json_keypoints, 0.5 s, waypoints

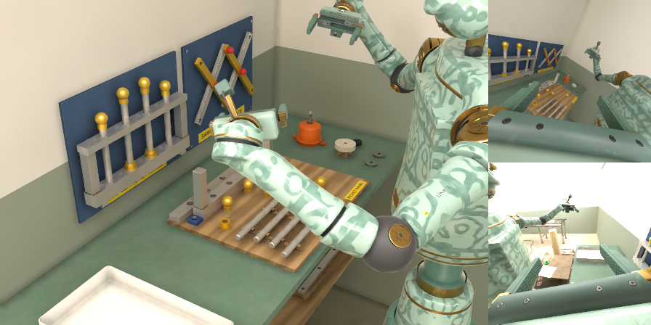R 313 -340 560, 27 95 -15, 96 -25 14, 110. L 483 203 564, -4 -98 -19, -98 0 20, 110. Base. Camera 400 1260 1057, 8 -87 -49, -100 -9 0
{"right": {"points": [280.7, -454.4, 577.9, 250.8, -324.1, 550.5, 375.3, -356.4, 568.9]}, "left": {"points": [487.6, 321.1, 587.0, 419.3, 203.4, 577.3, 546.7, 203.4, 551.5]}, "base": [0.0, 0.0, 0.000]}

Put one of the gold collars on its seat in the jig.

{"right": {"points": [280.7, -454.5, 578.3, 250.9, -324.2, 550.8, 375.4, -356.7, 569.3]}, "left": {"points": [487.8, 321.1, 587.1, 419.5, 203.3, 577.4, 546.9, 203.3, 551.6]}, "base": [0.7, -22.7, 0.255]}
